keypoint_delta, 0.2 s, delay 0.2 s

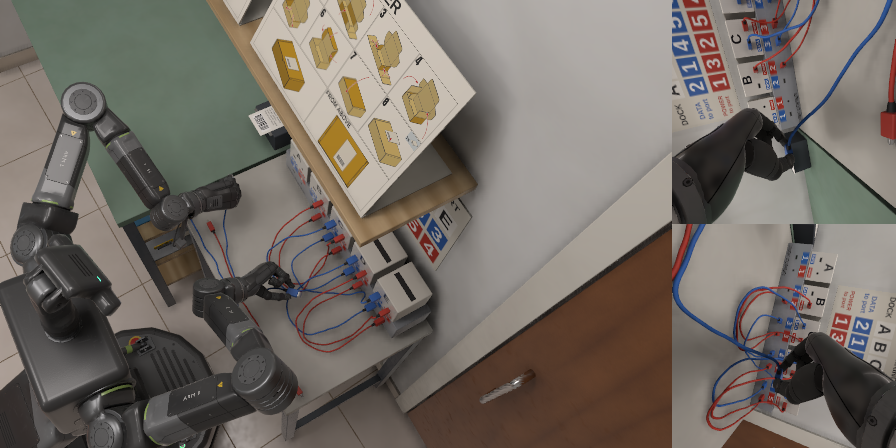R 1 1432 472, 80 56 -21, 25 1 97, 5, tips 15 33 124, 15 61 126, 6 45 63, -10 43 57, -22 42 51. L -164 1434 757, 7 56 83, -100 -1 8, 4, tips 15 -34 123, 16 -62 125, 7 -45 63, -10 -43 56, -22 -42 51. Base. Camera 1544, 8 91 41, 100 -8 0

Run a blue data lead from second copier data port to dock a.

R467488572513501559499501551t501515495i502486495m500500500r500500500l501500501 L489483521566503489554502478t501488496i501513496m500500500r500500500l500500500 B500500500
